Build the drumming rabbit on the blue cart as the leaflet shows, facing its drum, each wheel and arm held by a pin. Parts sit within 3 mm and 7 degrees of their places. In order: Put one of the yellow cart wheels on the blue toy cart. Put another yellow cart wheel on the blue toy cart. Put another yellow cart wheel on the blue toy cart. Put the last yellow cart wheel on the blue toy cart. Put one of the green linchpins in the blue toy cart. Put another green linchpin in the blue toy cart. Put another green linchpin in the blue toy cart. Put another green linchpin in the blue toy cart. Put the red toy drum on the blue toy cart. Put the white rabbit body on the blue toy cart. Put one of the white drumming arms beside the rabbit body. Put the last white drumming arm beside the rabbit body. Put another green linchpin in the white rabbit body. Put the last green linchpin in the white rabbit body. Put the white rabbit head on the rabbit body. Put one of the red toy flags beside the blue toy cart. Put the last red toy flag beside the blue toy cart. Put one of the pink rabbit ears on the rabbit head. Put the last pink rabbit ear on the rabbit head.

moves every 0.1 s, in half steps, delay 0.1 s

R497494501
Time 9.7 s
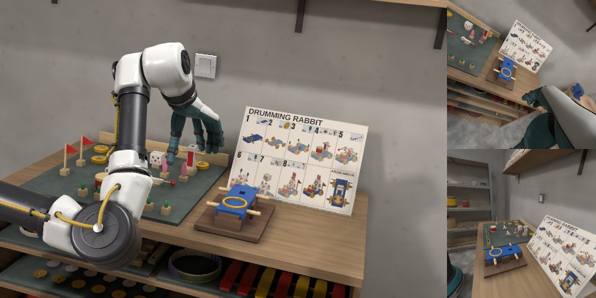C519 R492589505500600500554500584096t515488623i521606624m504606625r487607622l472604602e465601433

R496488501e498492495
R496474501e498482499
R496454499501500498500e497468503
R496442499e499466521
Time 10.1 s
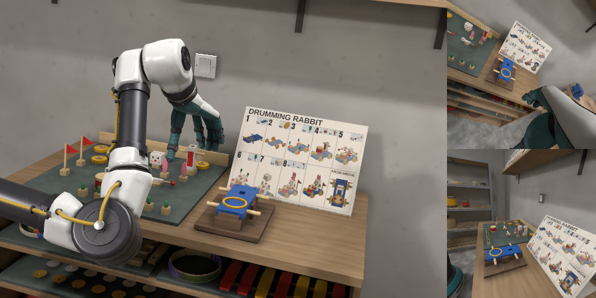C519 R492583504500600501554499584096t515488623i521606624m504606625r487607622l472604602e465599435

R496436501e501470539
R497442503e500470536
R499448504e498464525
R499460504e494462504
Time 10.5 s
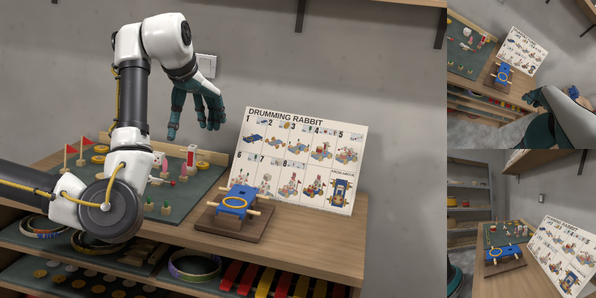C519 R492574504500600501554499584096t515488623i521606624m504606625r487607622l472604602e465592442

R499474502e493464483
Re493476478
hold
hold
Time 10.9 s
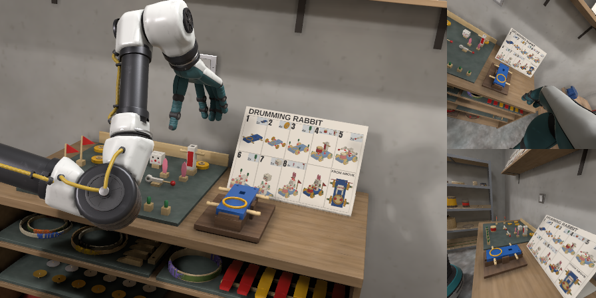C519 R492571504500600500554500584096t515488623i521606624m504606625r487607622l472604602e464588441

R497496503500500500500
hold
R498498506
R505510521507504505500
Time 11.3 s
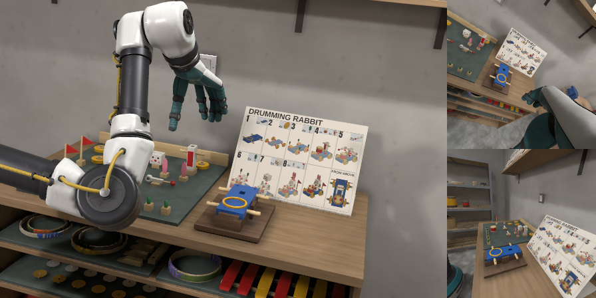C519 R492572505500600500554500584096t515488623i521606624m504606625r487607622l472604602e464589442

R516528544516508510500
R525544566522510514500
R530554583526512518500
R530560589526514518500
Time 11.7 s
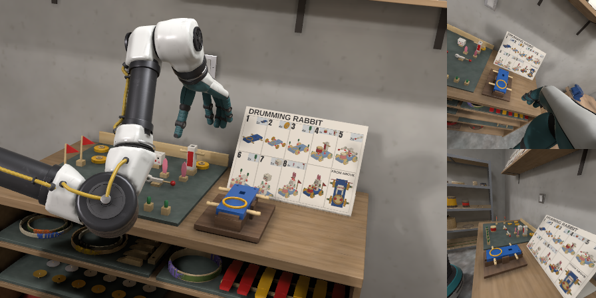C519 R496579516492599513559494580096t515488623i521606624m504606625r487607622l472604602e463595446

R528562593526516518500
R525562590526516518500
R522564588524516517500
R516564586522518516500
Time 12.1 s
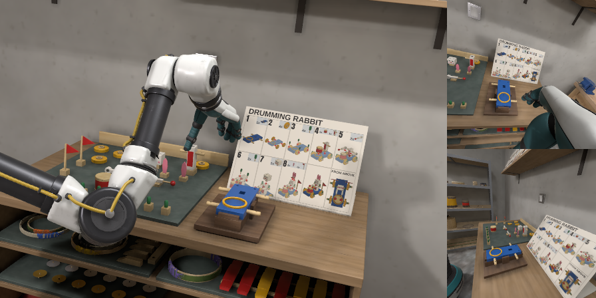C519 R502593535481593531568490572096t515488623i521606624m504606625r487607622l472604602e458607458

R511564589519518517500
R506566591517516517500
R501566592515516516500
R493566591514516515500
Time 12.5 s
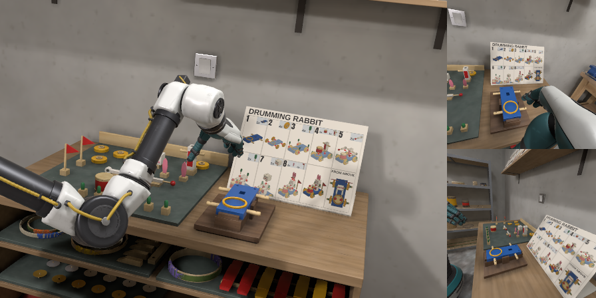C519 R504606553474586543577491563096t515488623i521606624m504606625r487607622l472604602e450615472

R487566589512516515500
R477566587508514513500
R471566587508514513500
R461562586507512511500
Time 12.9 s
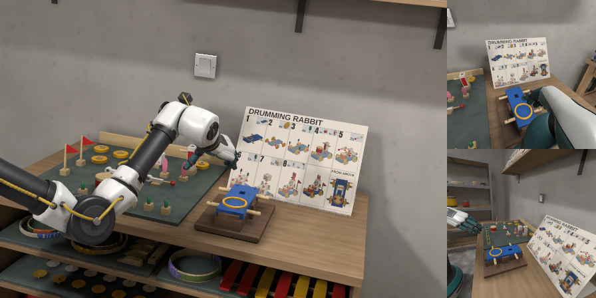C519 R500619571470580551583496555096t515488623i521606624m504606625r487607622l472604602e441621485

R458560581505510510500
R459550566504508508500
R467538550502508507500
R480520527
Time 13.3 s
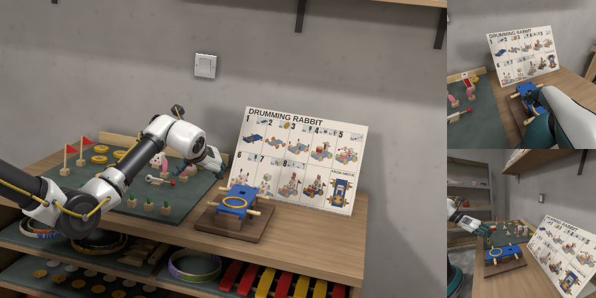C519 R493631586468577555587500550096t515488623i521606624m504606625r487607622l472604602e432623494

hold
R497496501
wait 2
Rm500499500
Ri498500500m500485500r500492501l500499501
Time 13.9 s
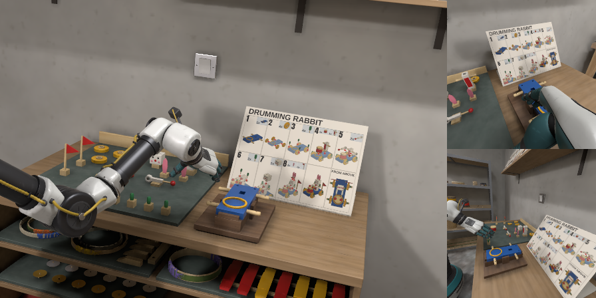C519 R492632586468577555587500549096t515488623i521606624m504606625r487607622l472604602e431623496

Ri496500500m500453485r500462496l502480507
Ri495500500m501445465r502437471l505448498
Rm502458453r502446450l507437471
Ri498500500m502482464r502473451l505458452
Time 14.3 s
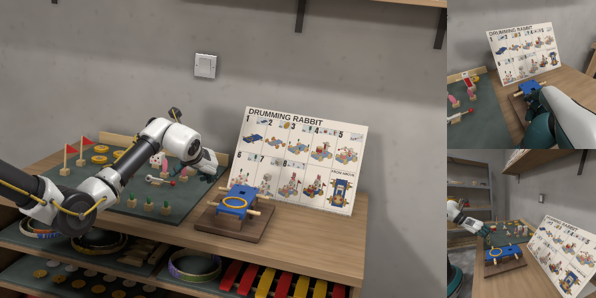C519 R492631586468577556587500549074t515488623i516605624m505549592r489545595l477553600e431623496

Rr501495472
Rm501498494l500500482
hold
Rr500500499l501500498 B501499502
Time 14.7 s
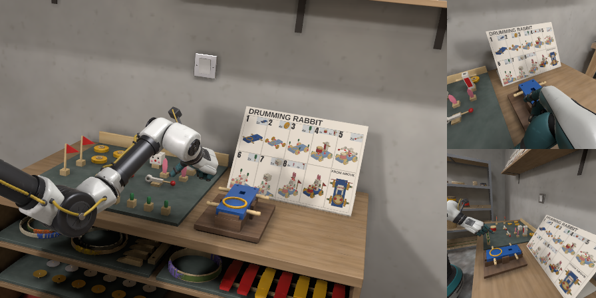C519 R492631586468577555587500549072t515488623i516605624m506543574r490540567l478538561e431623496

B505496510
B510491521
B515485532
B520480542
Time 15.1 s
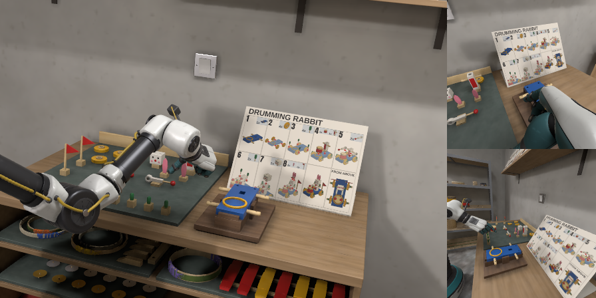C519 R490631595465577554584500554072t515488623i516606624m507543574r490540566l479539560e434623502

B525477551
B529474560
B533471567
B536468575
